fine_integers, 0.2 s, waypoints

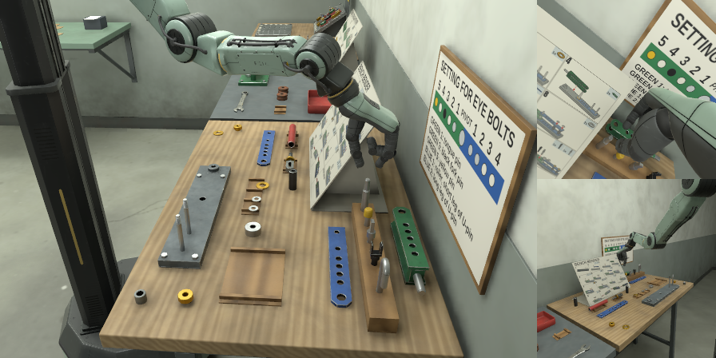R 624 -535 174, 0 0 -100, 95 -32 0, 11, tips 19 35 149, 21 78 150, 8 53 90, -14 49 80. Base. Camera 209 -1308 626, 20 84 -50, 97 -24 -1
62418,-53488,17372,25473,18323,-37,1108,1919,3495,14875,2062,7759,15030,822,5266,8972,-1353,4862,8001,0,0,0

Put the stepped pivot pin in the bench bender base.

62617,-53499,17218,25407,18478,-2,1099,1948,3474,14905,2089,7738,15031,817,5224,8950,-1352,4873,8020,0,0,0
